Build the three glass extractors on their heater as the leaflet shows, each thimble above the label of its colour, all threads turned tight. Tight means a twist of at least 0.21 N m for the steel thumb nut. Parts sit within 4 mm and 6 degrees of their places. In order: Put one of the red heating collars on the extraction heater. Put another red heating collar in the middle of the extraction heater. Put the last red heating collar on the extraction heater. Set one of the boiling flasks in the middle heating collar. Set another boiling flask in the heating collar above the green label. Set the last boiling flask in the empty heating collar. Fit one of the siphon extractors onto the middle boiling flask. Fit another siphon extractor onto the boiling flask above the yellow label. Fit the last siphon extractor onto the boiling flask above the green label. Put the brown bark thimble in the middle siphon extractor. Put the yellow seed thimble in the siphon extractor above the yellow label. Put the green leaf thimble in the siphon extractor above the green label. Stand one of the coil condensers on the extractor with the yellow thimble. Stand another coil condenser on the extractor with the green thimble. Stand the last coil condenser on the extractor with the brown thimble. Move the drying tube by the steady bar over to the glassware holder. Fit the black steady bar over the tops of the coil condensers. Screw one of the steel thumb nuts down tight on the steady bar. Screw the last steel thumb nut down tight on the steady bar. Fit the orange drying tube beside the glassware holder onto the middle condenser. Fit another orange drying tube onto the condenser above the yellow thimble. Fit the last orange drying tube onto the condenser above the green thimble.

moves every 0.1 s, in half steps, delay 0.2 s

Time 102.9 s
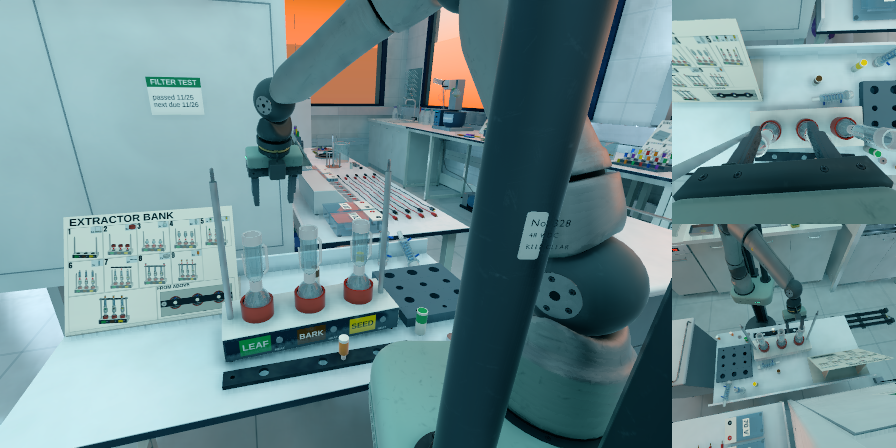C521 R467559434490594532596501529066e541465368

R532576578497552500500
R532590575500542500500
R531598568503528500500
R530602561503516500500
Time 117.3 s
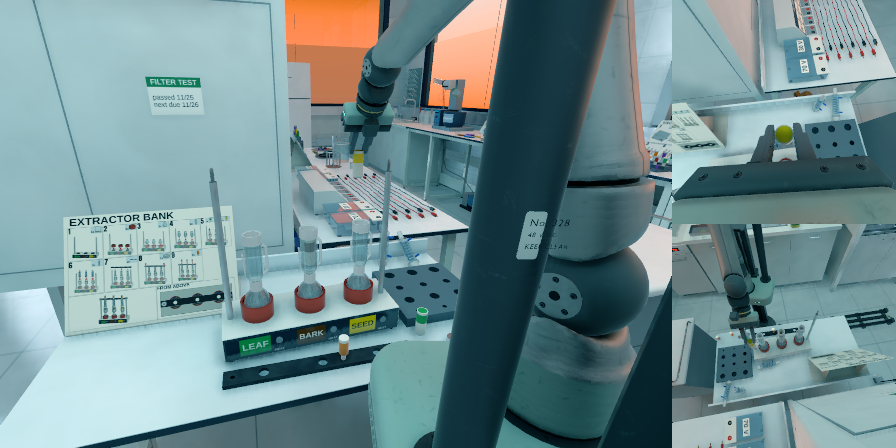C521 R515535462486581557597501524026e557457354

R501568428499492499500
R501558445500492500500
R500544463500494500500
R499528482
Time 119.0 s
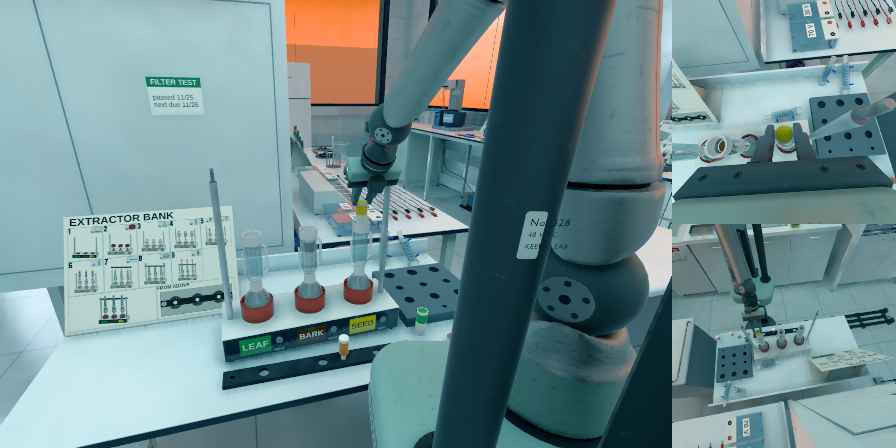C521 R516562440484581557596500527026e559455346

R500530500
R500518500
hold
R500502500
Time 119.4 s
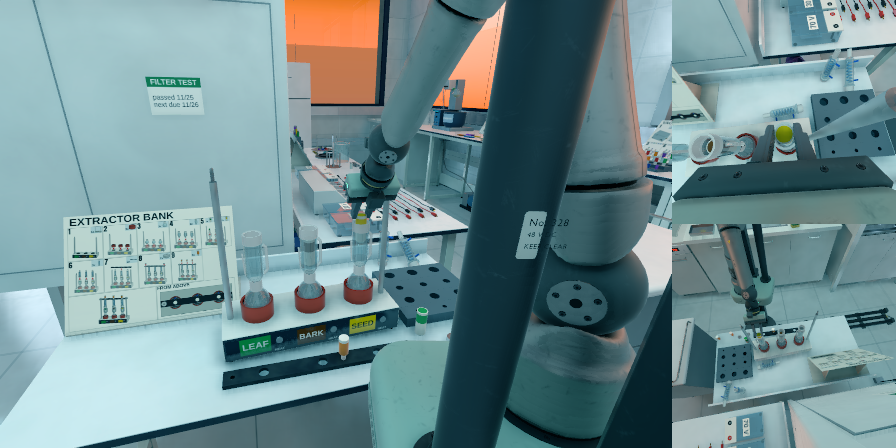C521 R516570440484581557596500527026e552457350

hold
hold
R500500500499500501523
hold
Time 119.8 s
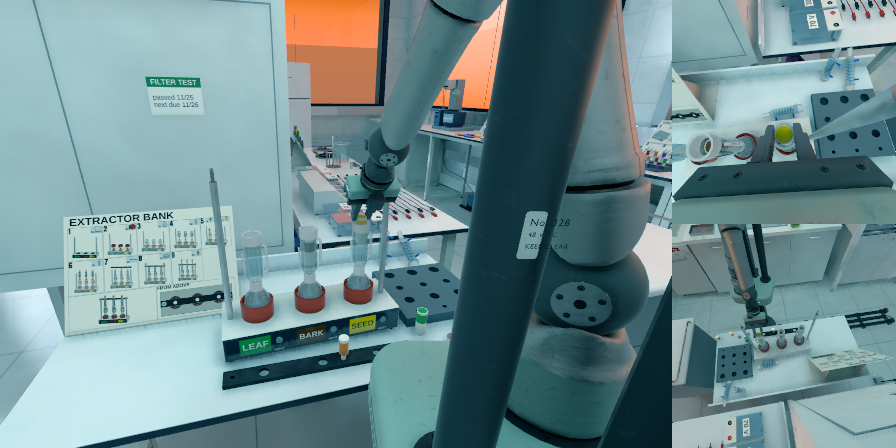C521 R516570440484581557596500527026e550457350

R500500500500500500500
hold
hold
hold
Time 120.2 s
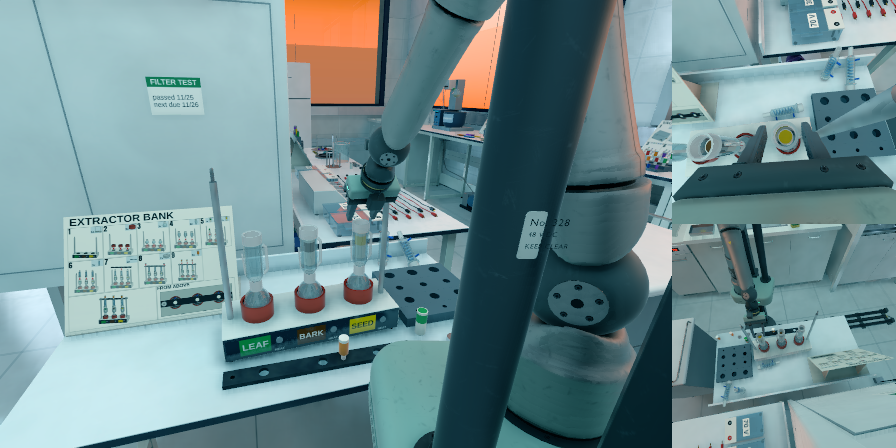C521 R516570440483581556596501527049e551457350

hold
R506480483
R516464465499500499500
R528468452493500499500
R535486448489500497500
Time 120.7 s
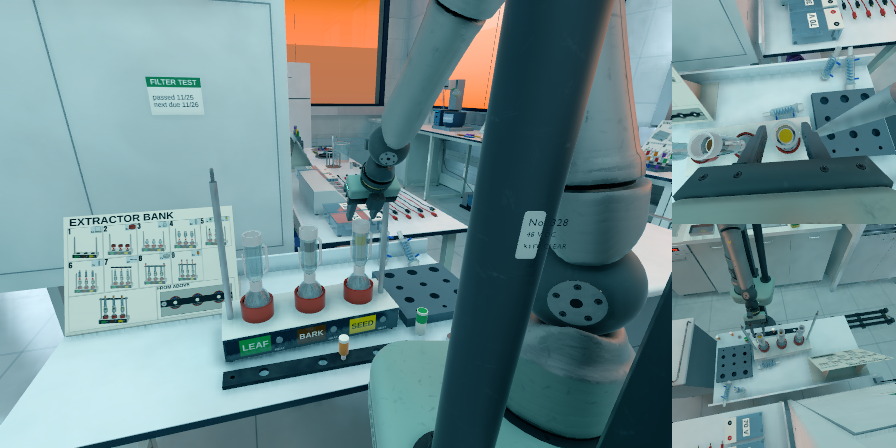C521 R516569439483581556596501527049e553456349

R547518448483500494500
R555548451479500493500
R559576463476502493500
R564590473476502493500
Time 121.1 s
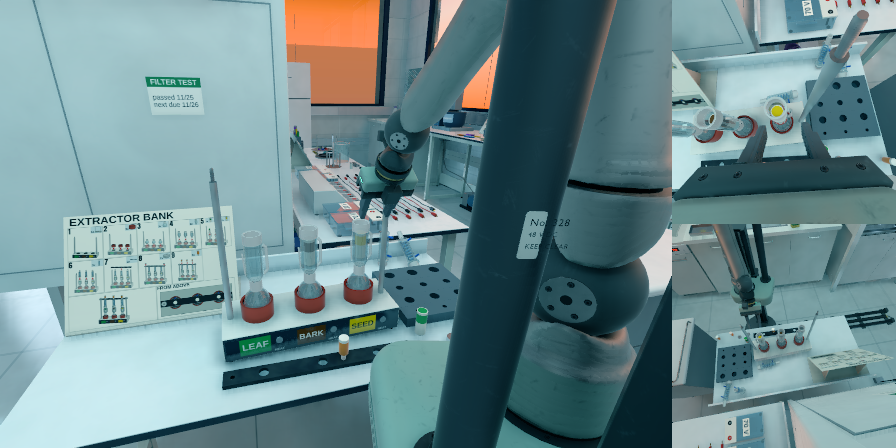C521 R525566428485585550596501527049e565454341

R562598492477502494500
R564600504477502494500
R566596504480500494500
R565588497483498494500
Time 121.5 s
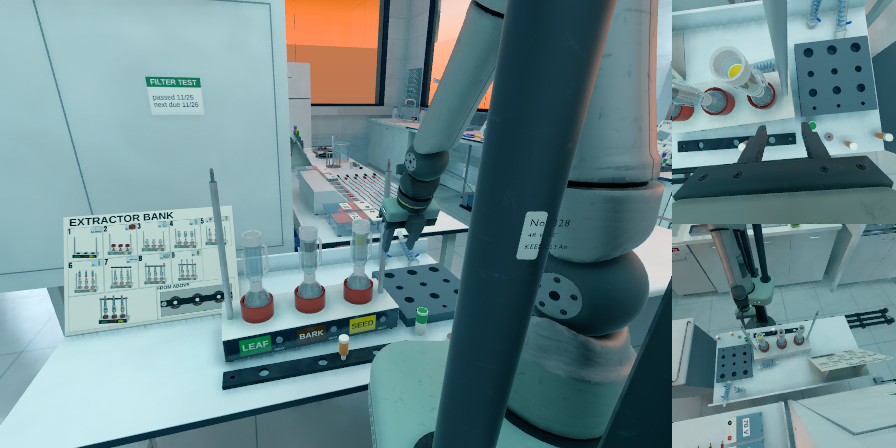C521 R538585422490594534597501526049e560456353

R557572494484498496500
R545556494489498497500
R531538494494498497500
R520522497496498499500
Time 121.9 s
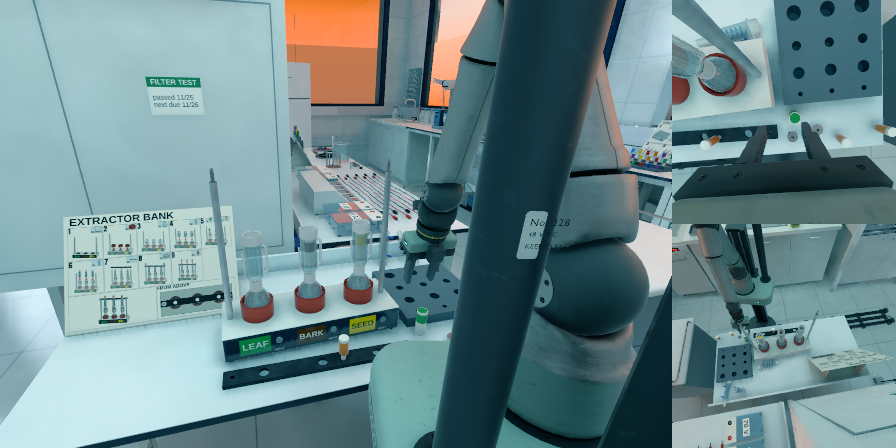C521 R553606422494598519596501526049e564465378

R510510499
R504502499499500499500
hold
hold
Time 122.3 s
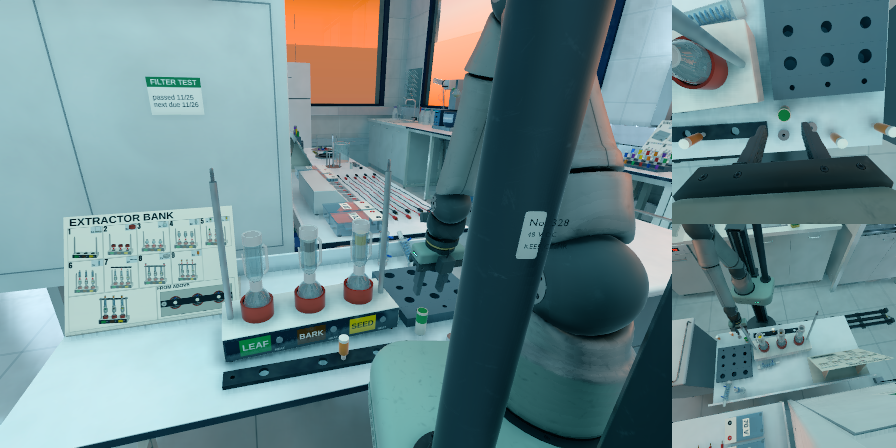C521 R557610421495598517596501527049e566467382

hold
hold
hold
R500530506
R497558511
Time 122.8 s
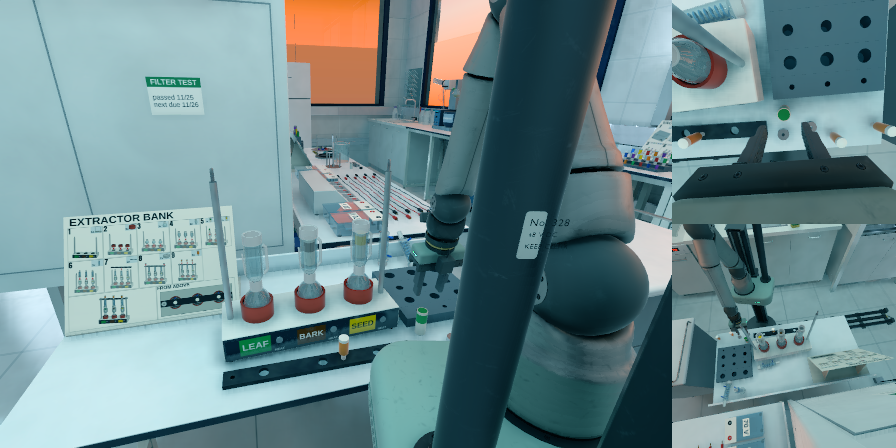C521 R557610421495599516596500527049e565467381

R496568513
R497560508
R499544507
R500528506
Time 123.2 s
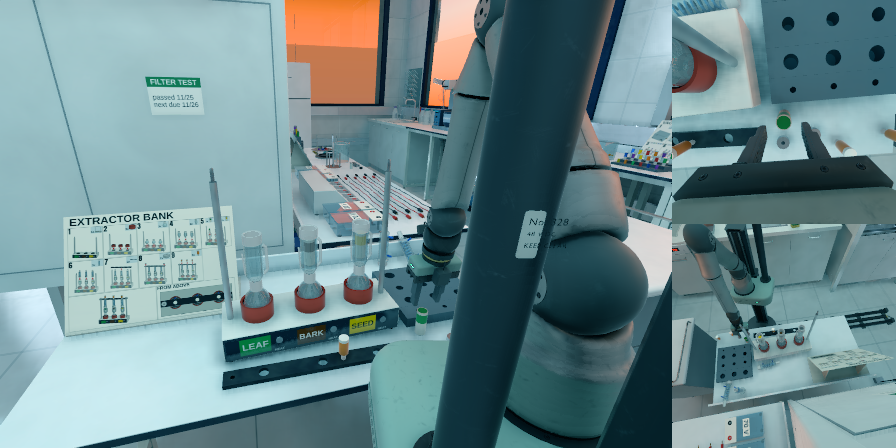C521 R556620423495599516596500527049e564474392

R500514500
R500504500
hold
hold
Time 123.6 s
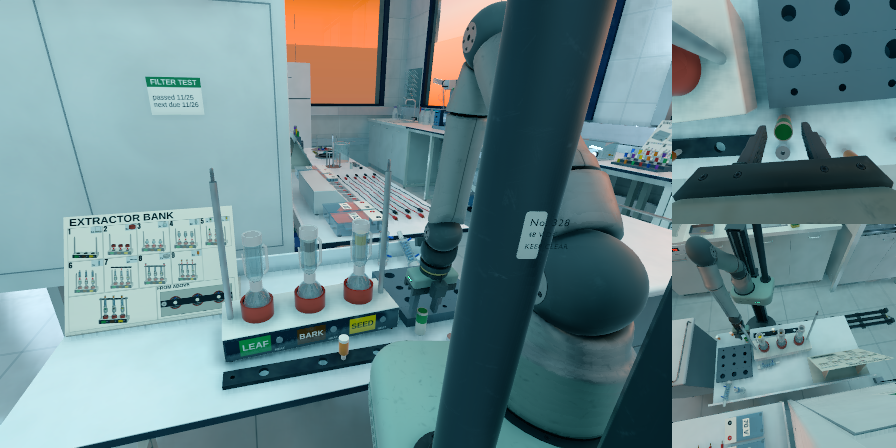C521 R556627424495599516596500527049e564480399

R500500500500500500460
R500500500500500500460
R500500500500500500460
R500500500500500500474
hold
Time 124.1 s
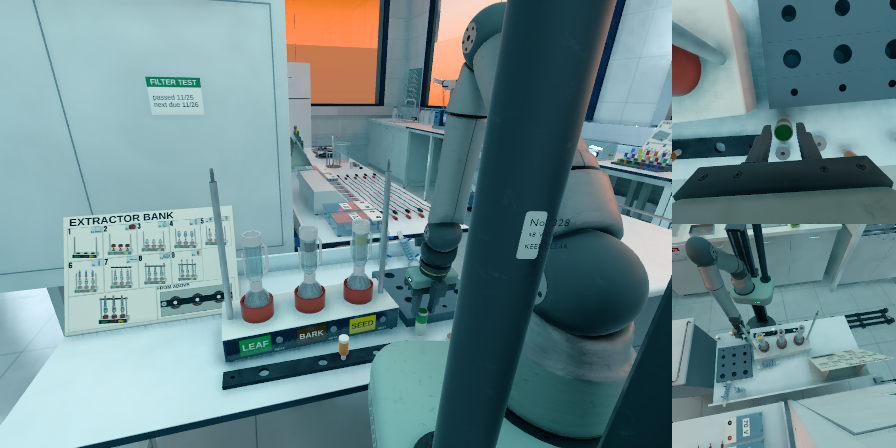C521 R556627424495599517596500527026e564480399

hold
R500490500
R500472500
R500454500
R497444500
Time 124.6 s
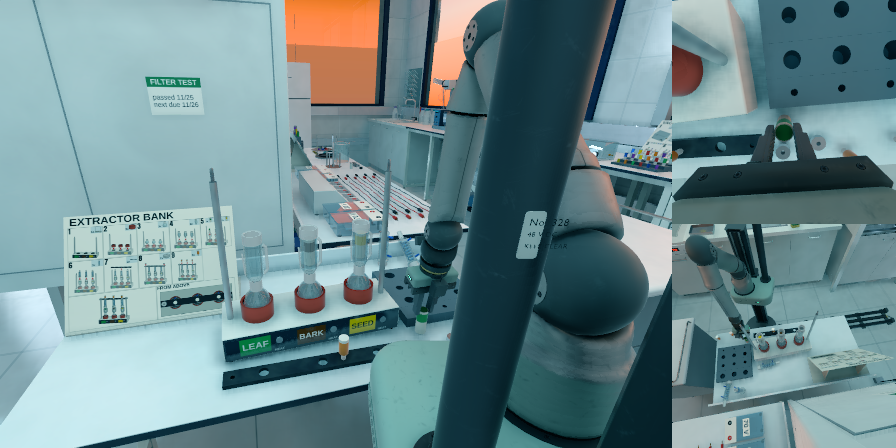C521 R556626424495599516596500527026e564480398

R484432499500498500500
R466418494500494500500
R445410490500490500500
R428412487500488500500
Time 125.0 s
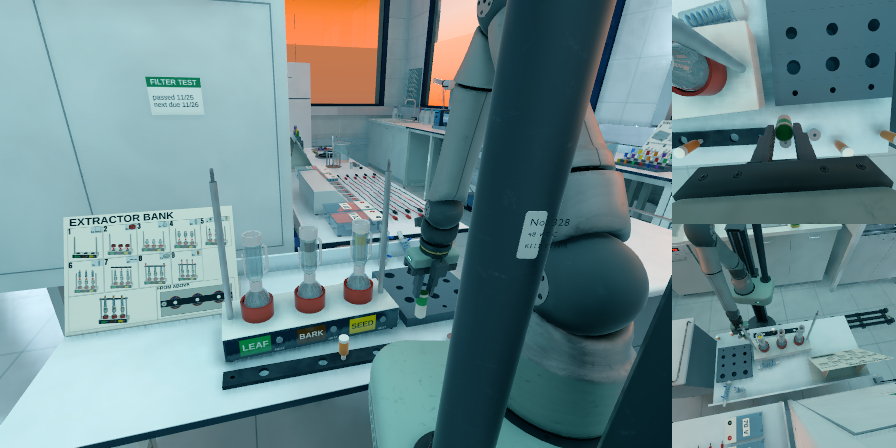C521 R554612424495598517596500529026e564470386

R418414489500488500500
R415416489500486500500
R415418489500484500500
R414418490499484501500
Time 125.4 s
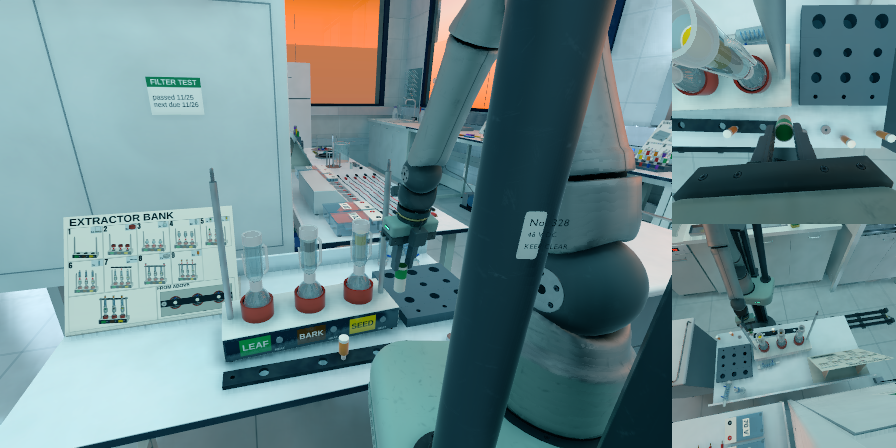C521 R537592421494598517593500537026e558460365

R412420491497482500500
R411422493499480499500
R408424496500480500500
R407426500500478500500
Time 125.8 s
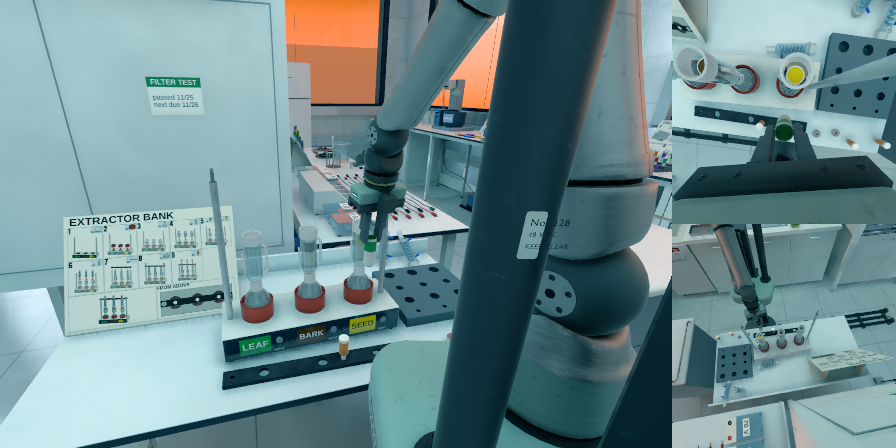C521 R518574419492599515587500549026e558456353

R402430501499474501500
R398438503499472501500
R394448504501472501500
R387460503501472501500
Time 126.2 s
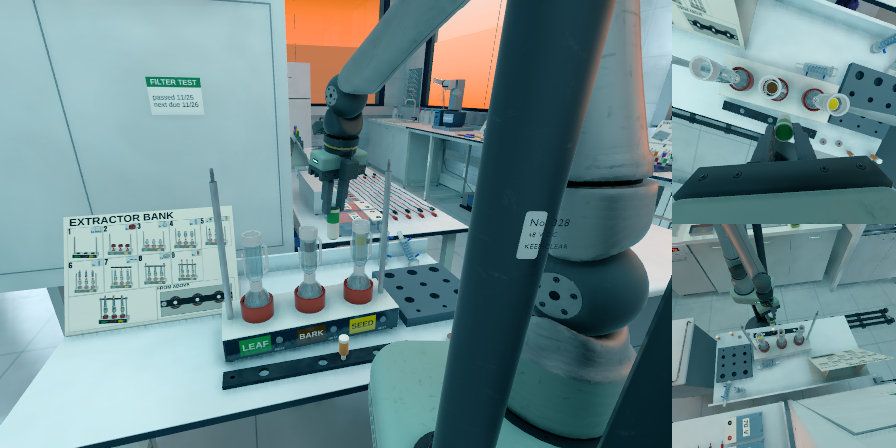C521 R497557419489599513577500564026e556456351

R385478499500472500500
R385496498500472500500
R397508499501476501500e441530534
R415514497500480503500e448528527
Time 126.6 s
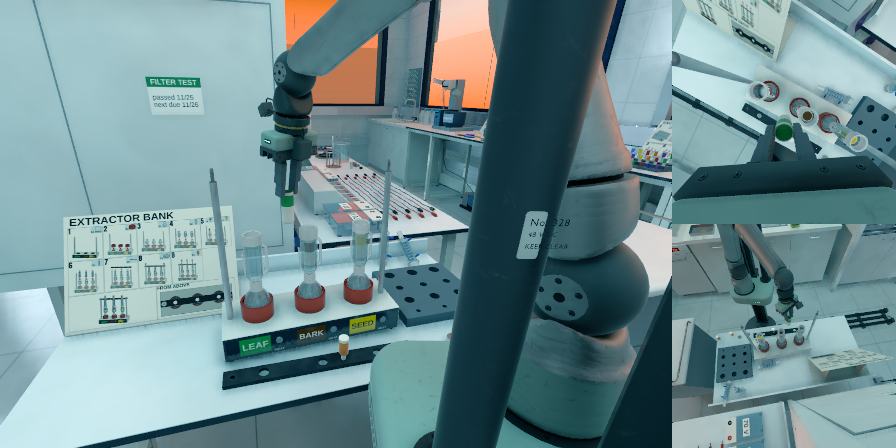C521 R469550419487599510559500581026e543461360

R441516497500486503500
R466516500500492500500
R484512499500496500500
hold
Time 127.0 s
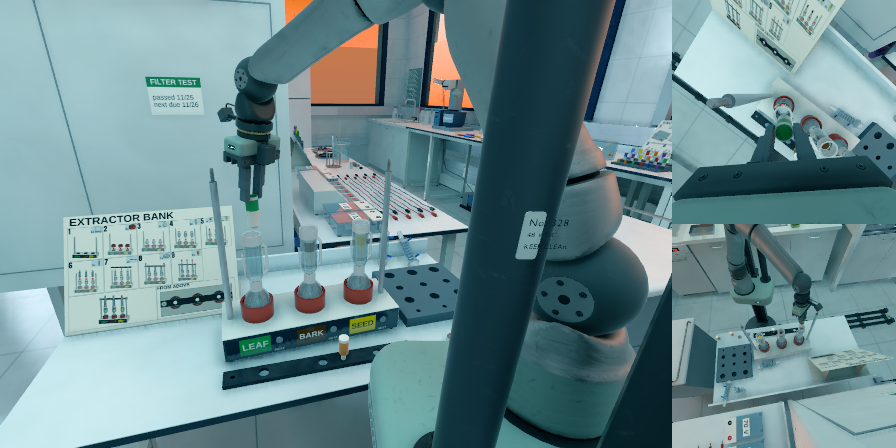C521 R455554419485599508549500587026e534467365

hold
hold
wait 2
R501510501
R501520501
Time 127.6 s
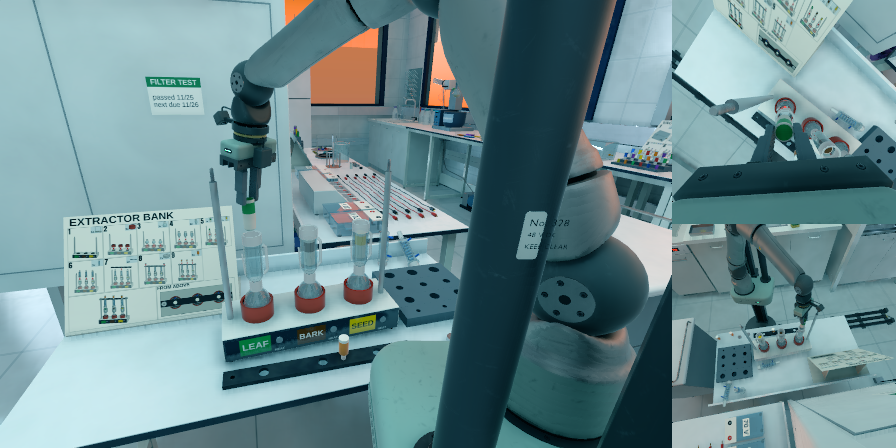C521 R455554418485599508549500587026e534467365

R499526501
R500528500
R500534500
R500540500
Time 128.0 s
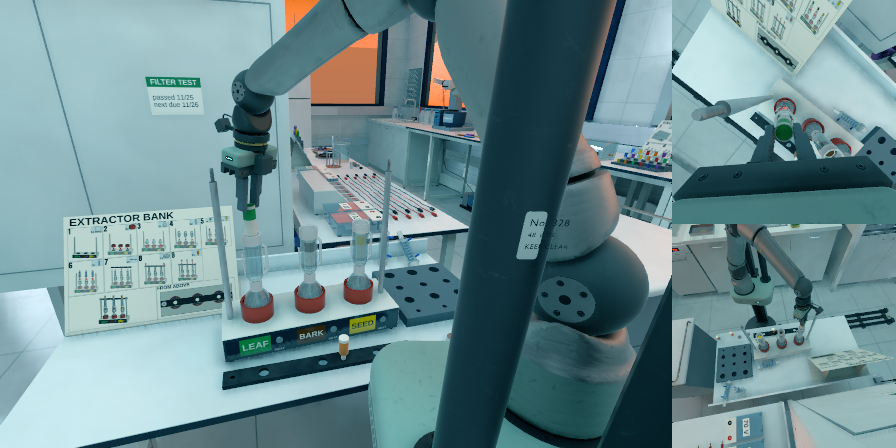C521 R455560418485599508549500587026e533468367

R499544499
R499542499
R500532500
R500520500
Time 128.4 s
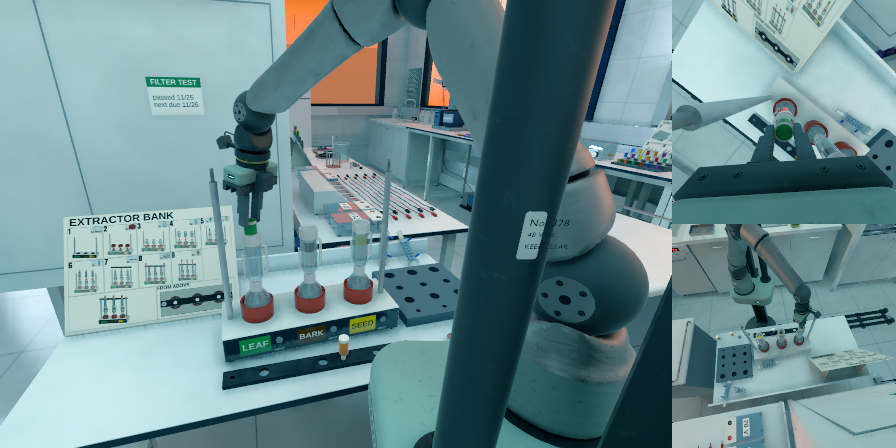C521 R454568418485599508549500587026e531469368

hold
R500502500
hold
hold
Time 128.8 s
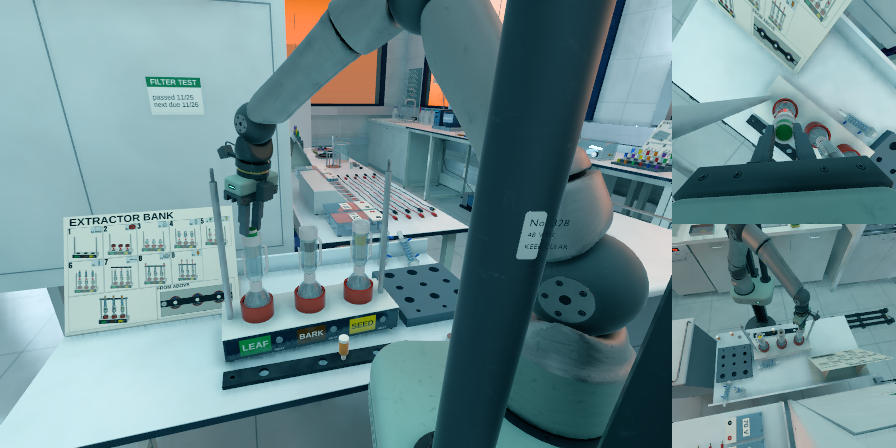C521 R454572418485599508549500587026e530471370

R500500500501500499523
hold
R500500500500500500500
hold
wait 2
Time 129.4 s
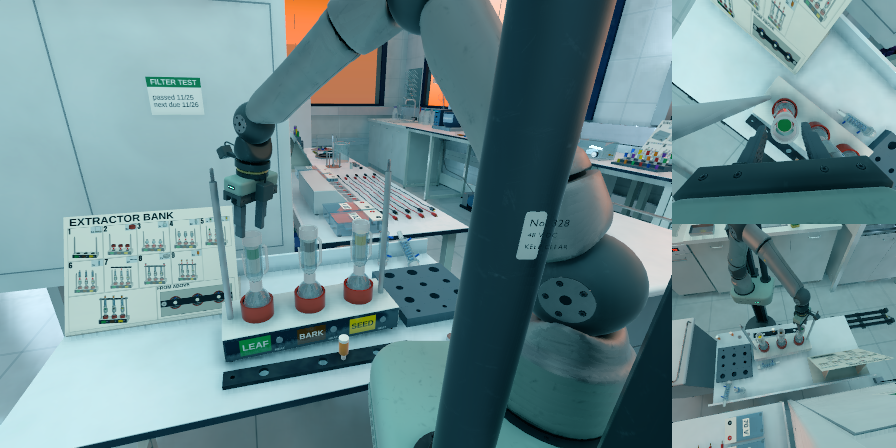C521 R454572418486599509549499587049e529471369

R506476500
R513450501499498499500
R524436510499492499500
R534442523499488496500
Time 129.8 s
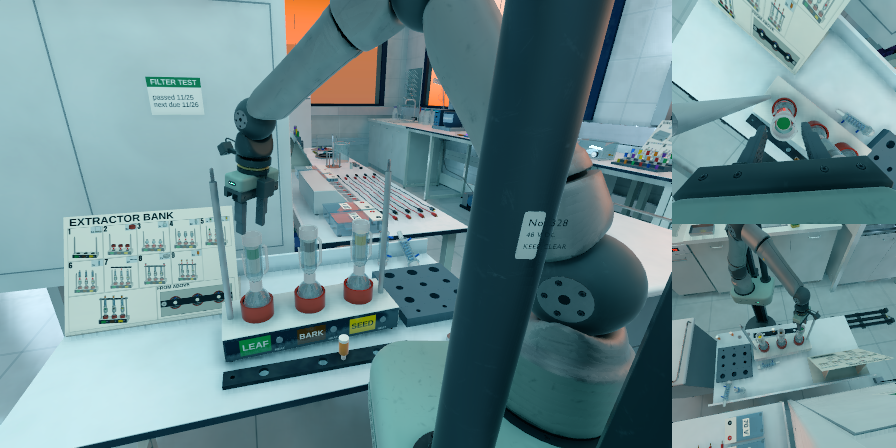C521 R455568418486599508549500587049e530470369

R545462540497484494500
R552484555496478493500
R555510575497476494500
R551530585500478497500
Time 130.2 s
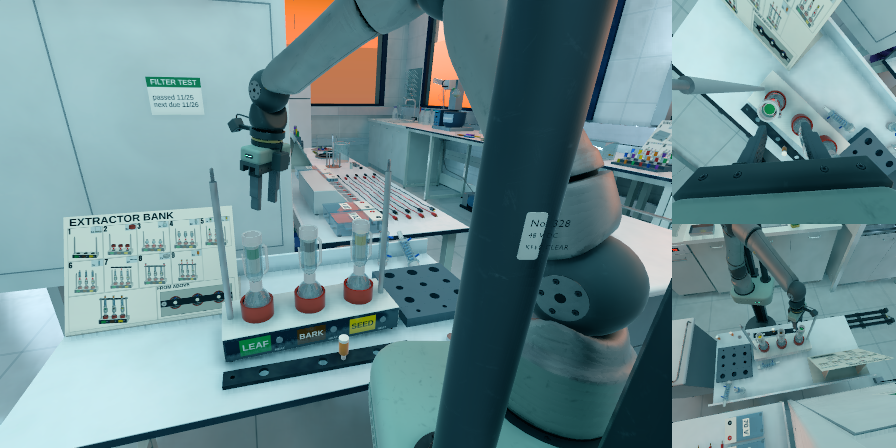C521 R464557425488599506539500592049e537467368

R540548579499482499500
R531564568500482500500
R527584555500478497500
R527598544500474492500
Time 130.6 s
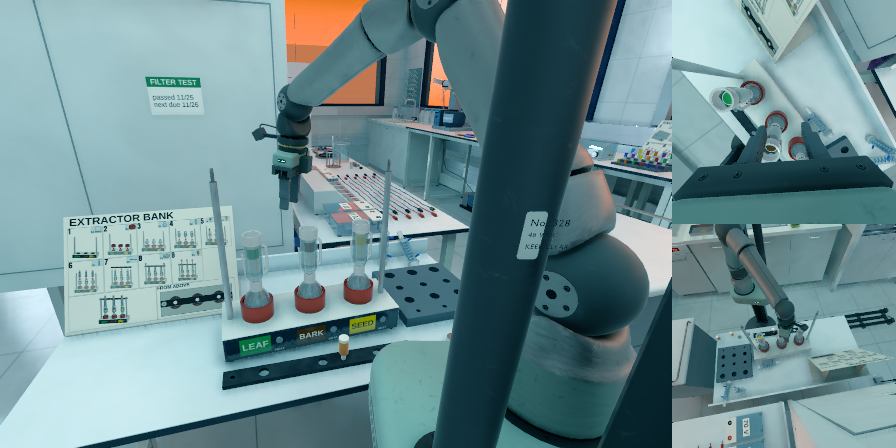C521 R474565442490599502524500597049e539472379

R528606537500470489500
R528606531501468490500
R528606525501466490500
R527608524501466487500
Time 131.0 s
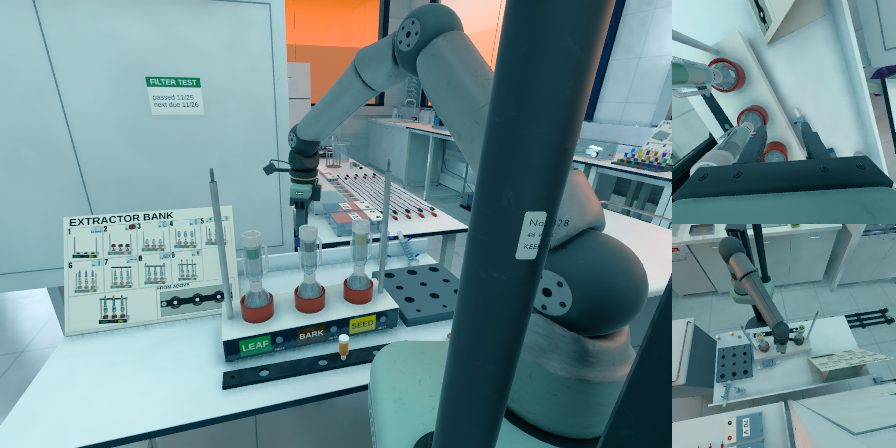C521 R480587452496600500502500600049e536482392

R527606524501468487500
R525598523503470489500
R521582518504474490500
R517564514504478493500
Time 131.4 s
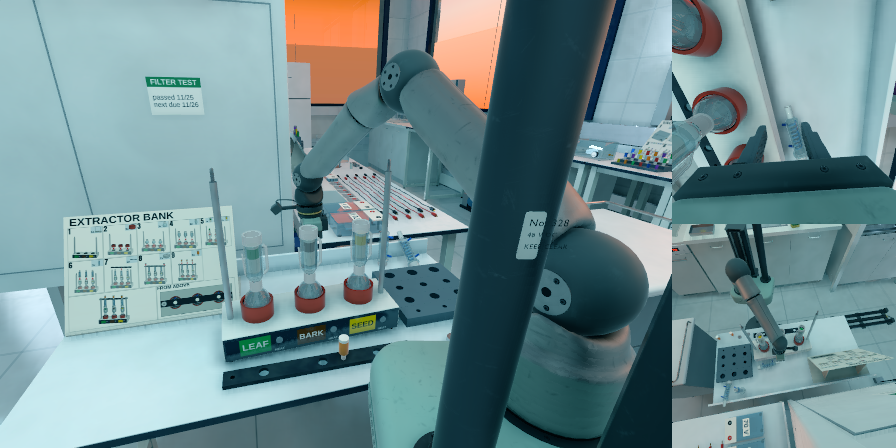C521 R486611457505600500477501597049e532496402

R510544510503486494500
R506526506503492497500
R503512503
R501502501500500500500
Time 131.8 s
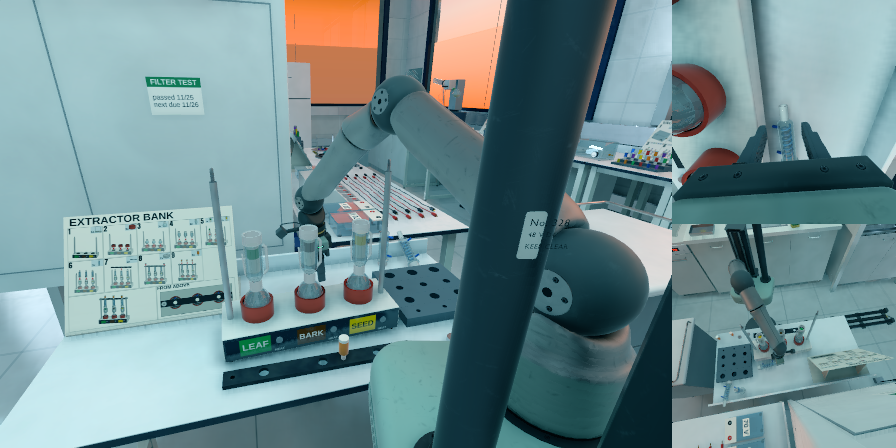C521 R489624460510599504463500593049e529506407

hold
hold
hold
R503530500500500500485
R506558500
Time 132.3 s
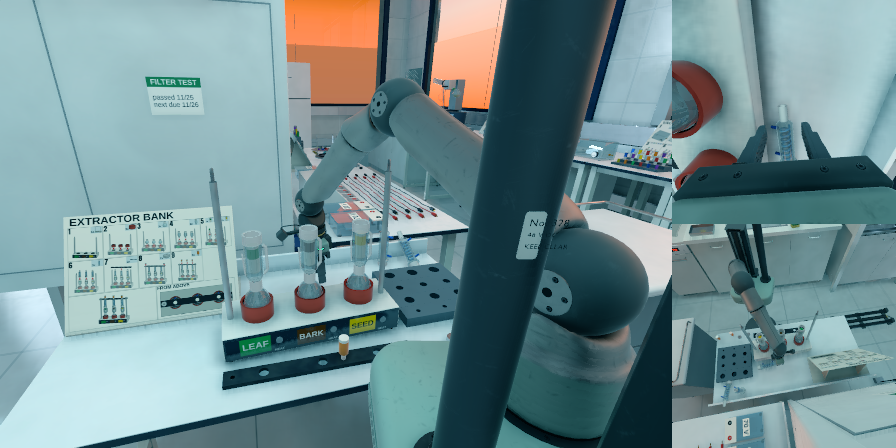C521 R490625460510599504462500593049e529506407

R507568501
R506560503
R504546501
R503530500
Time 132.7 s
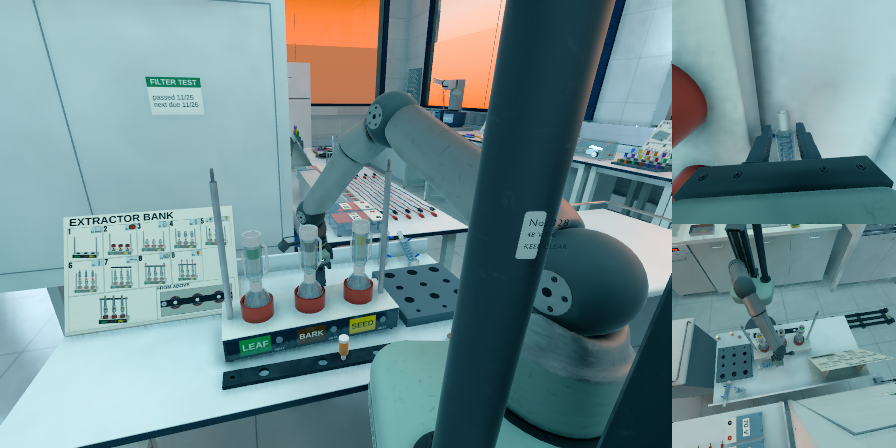C521 R490634460510599504462500593034e528513410

R501514499
R500504500
hold
hold
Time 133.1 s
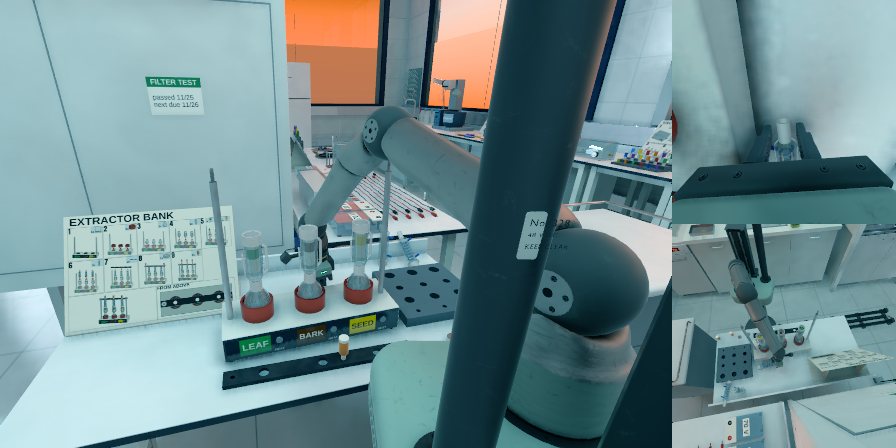C521 R491642460510599504462500593034e527518411

R500500500500500500466
hold
hold
hold
hold
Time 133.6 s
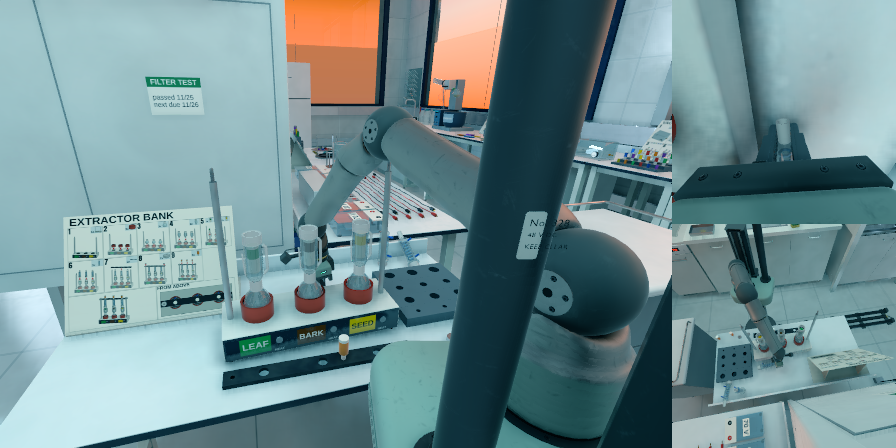C521 R491642461510599504462500593017e526518411

hold
R500480500
R500460500
R500446500
R500440500500502500500
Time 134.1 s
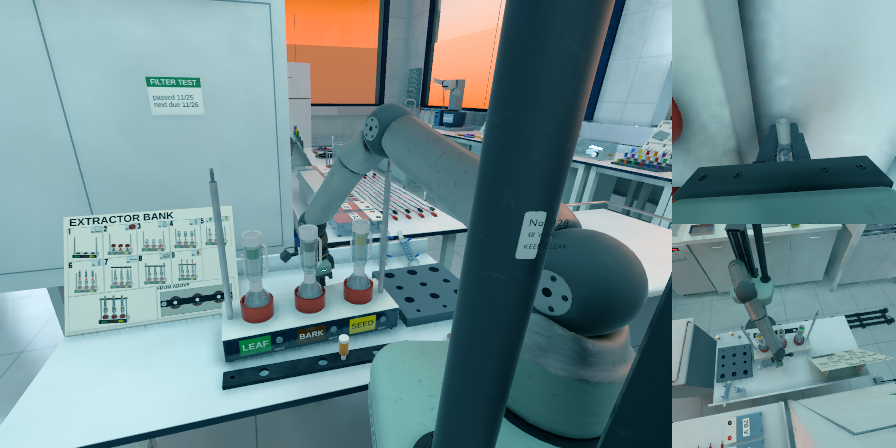C521 R491639461509599504462500593017e527517411

R499422507499508501500e510452482
R496406513499516504500
R493394518499524507500
R493388524497530508500
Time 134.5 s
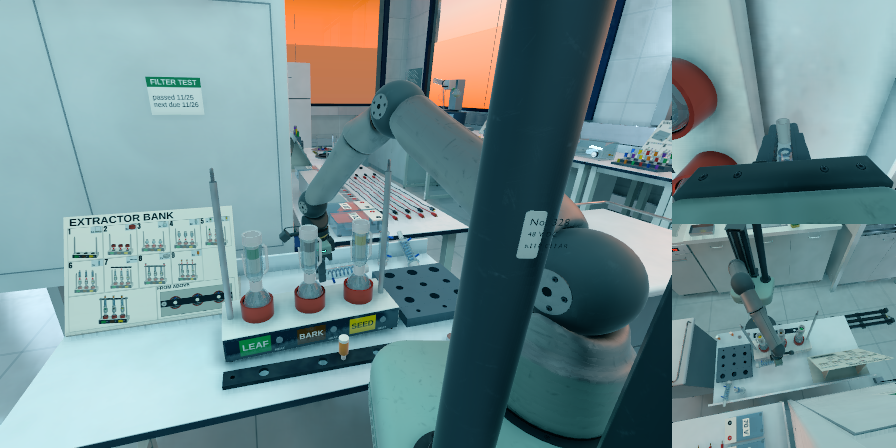C521 R491624462508600503467500594017e529507408

R491384528497534511500
R489384528499534513500
R490384530499534513500
R490384530500536511500
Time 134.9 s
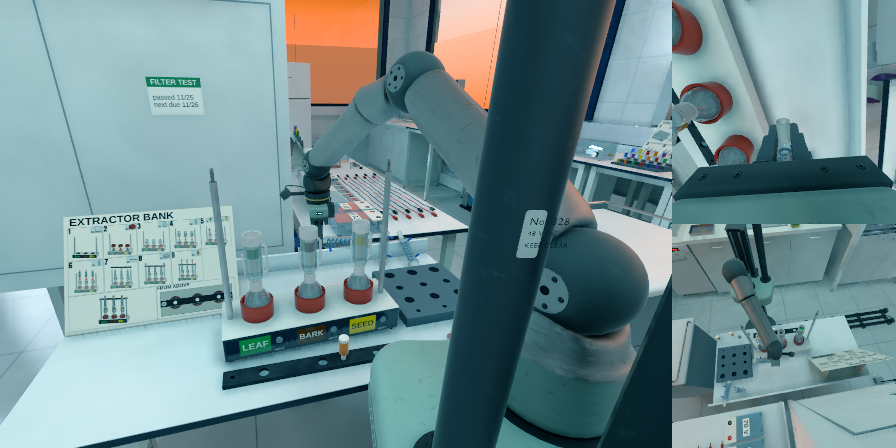C521 R489599467500600501490500600017e535496404

R490386530500536511500
R490386530501536513500
R491384531503536511500
R491384531503536511500
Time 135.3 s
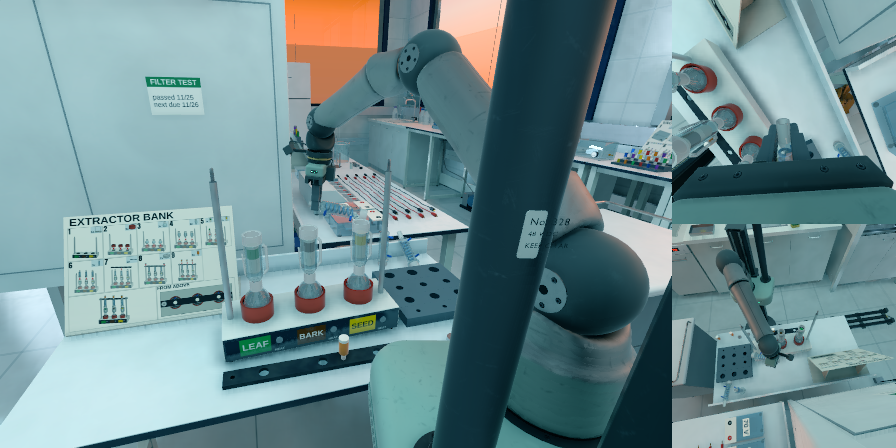C521 R487573473491600502518500598017e539489400

R491384528506538511500
R497386525506540511500
R503386514506544508500
R510392504504550507500
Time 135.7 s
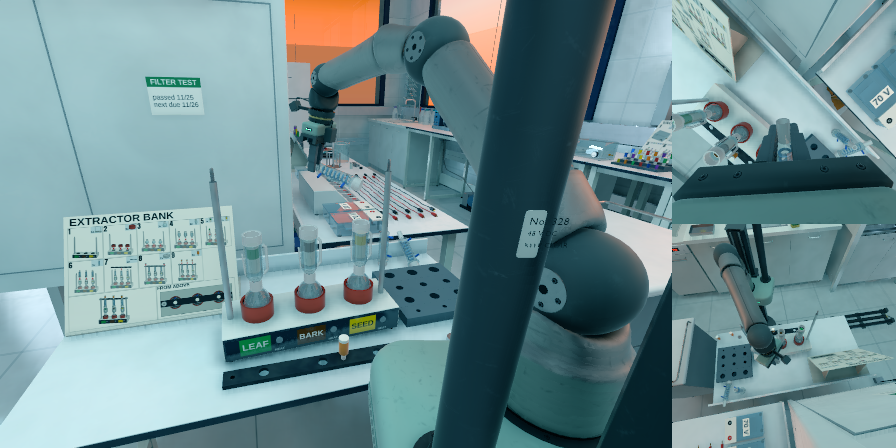C521 R485547480483598509546500589017e541485397

R520402489506552506500
R528416475506554503500
R538430459501558501500
R547442445499560499500
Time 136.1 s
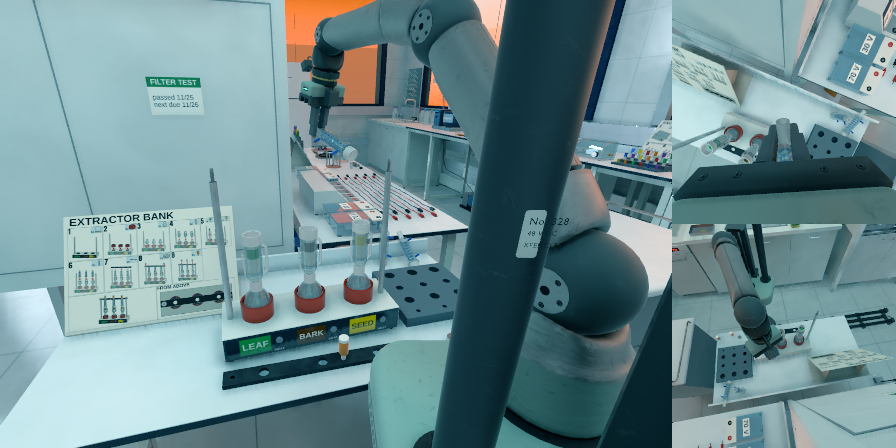C521 R488524479483597519576500565017e541479391

R555454431499562499500
R558464422499564499500
R559474421504564499500
R555486425511562500500
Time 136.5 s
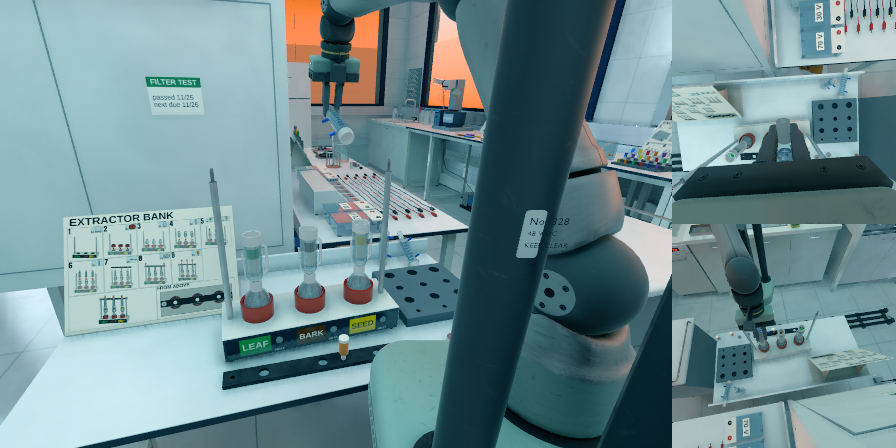C521 R499512466493596525597500523017e546467375

R548496432523560497500
R544506445531554492500
R534518458540546486500
R528526469547540482500
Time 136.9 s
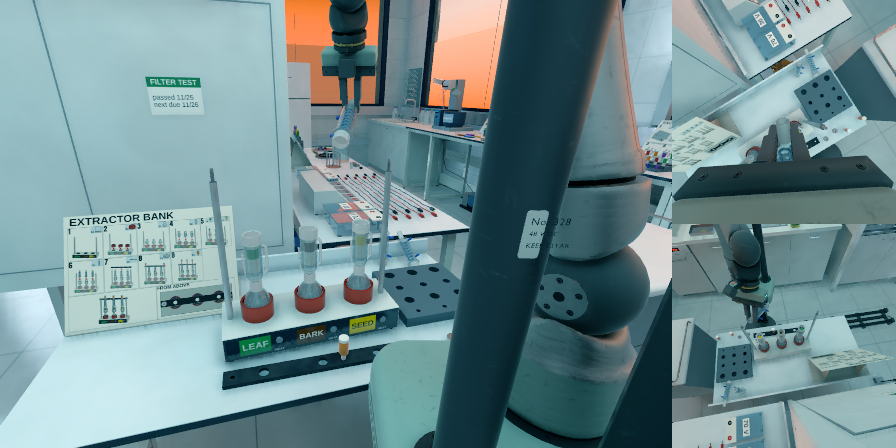C521 R511510451509592538597500477017e554457354

R520530477550534476500
R514534486551528472500
R508536492551524469500
R506536492551522466500
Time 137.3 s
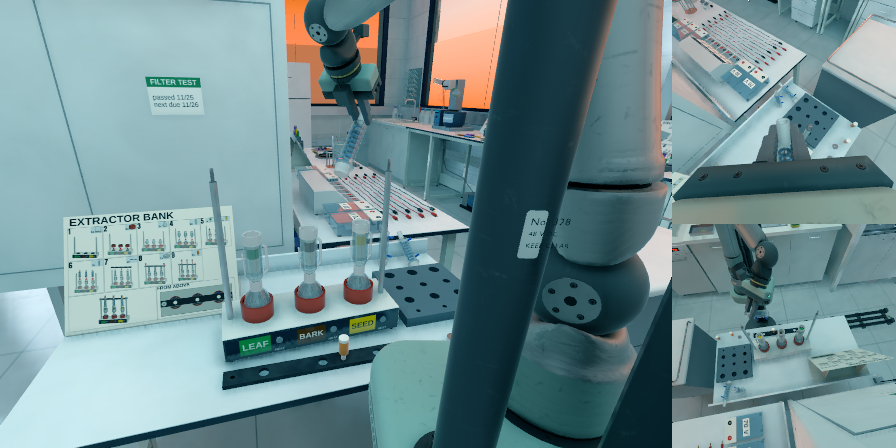C521 R517517444540566564585499448017e556455345

R504536490548520463500
R503536489545518463500
R503536489538516470500
R501538490530514476500
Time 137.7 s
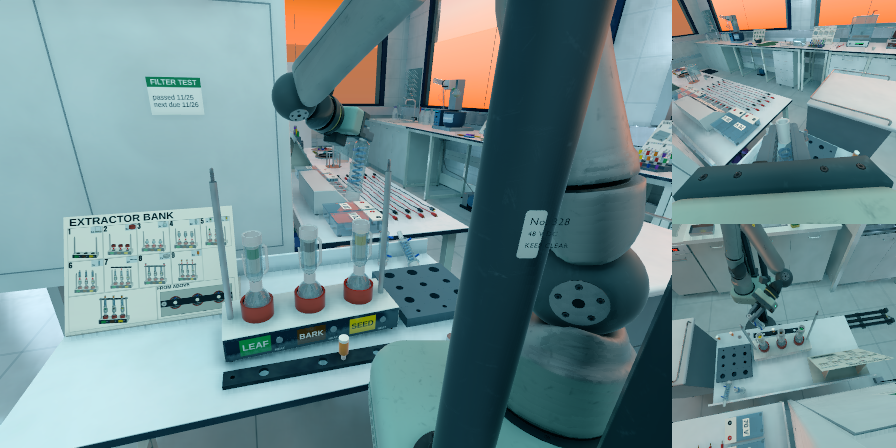C521 R518525442563525574576499435017e540460351

R503534494516508484500
R501526499507504493500
R503512497
hold
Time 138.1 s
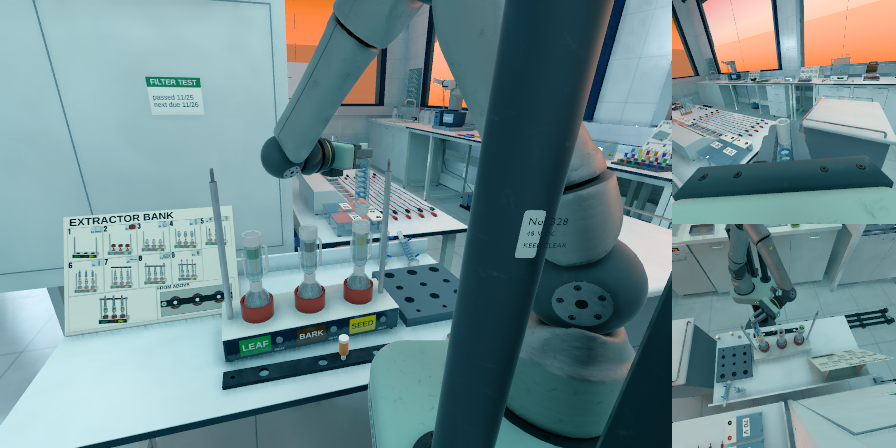C521 R519532441569507572572500431017e530465356

hold
hold
hold
R500502500
R500504503
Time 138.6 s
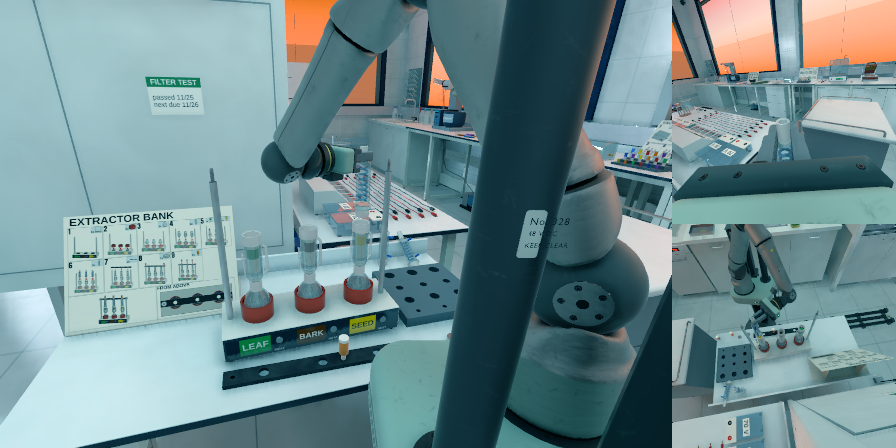C521 R519533440569506572572500430017e528466357

R500506503
R500506503497500500500
R500508500
R500510500
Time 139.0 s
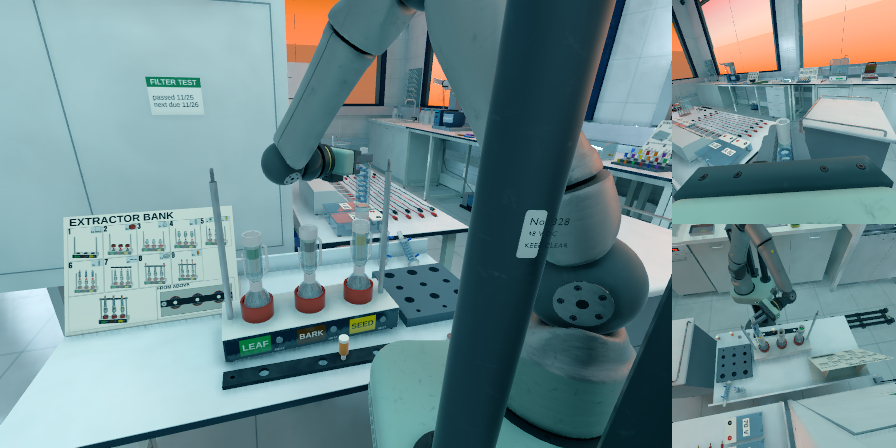C521 R519534441570506572572500430017e528467357

R500510500
R500510500
R500512500
R500512500
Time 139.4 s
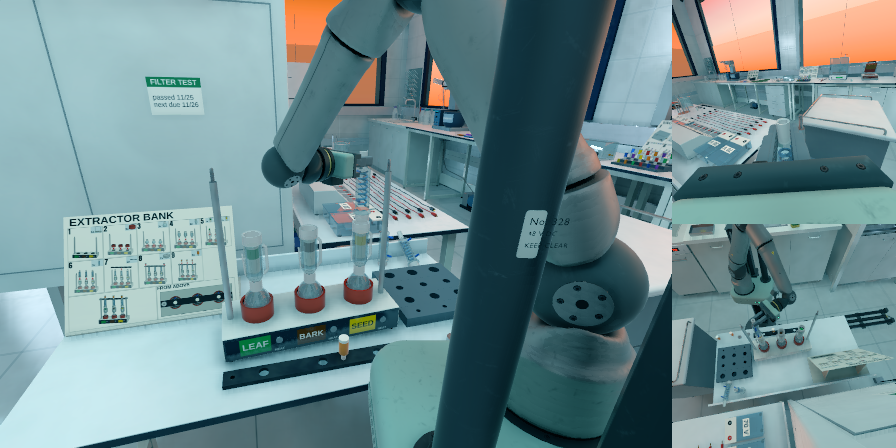C521 R519536441569507572572500430017e527467358

R500510500
R500510500
R500510500
R500510500
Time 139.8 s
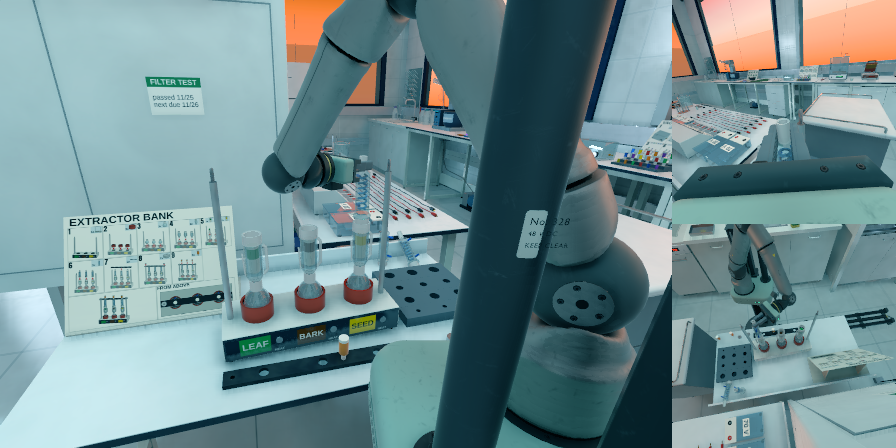C521 R519538441569507572572500430017e526468359

R501510499
R500512500
R500508500
hold
